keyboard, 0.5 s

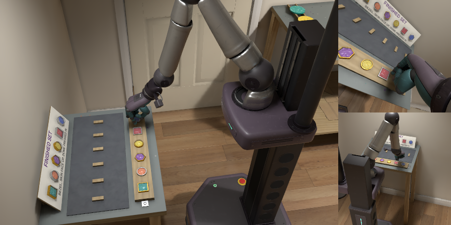R -139 1021 992, 0 100 0, -99 0 -10, 0, tips 21 44 80, 16 54 126, 6 44 74, -10 40 67, -23 38 60. Base. Camera 1917, -1 70 71, 100 1 0

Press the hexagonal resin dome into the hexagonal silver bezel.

> a5 f13 w41 index 1 -5 -1
